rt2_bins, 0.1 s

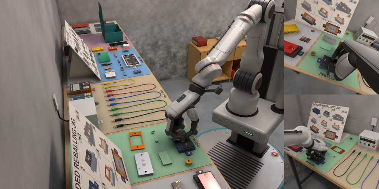R 609 6 25, 13 26 -96, 84 -55 -4, 0, tips 24 51 154, 26 81 157, 9 64 91, -14 61 81, -31 59 74. Base. Camera 1254 452 721, -59 -61 -53, -70 71 -4

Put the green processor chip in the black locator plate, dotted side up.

0 128 128 127 128 128 128 255 128 128 128 128 128 128 128 128 128 128 128 128 128 128 128 128 128 128
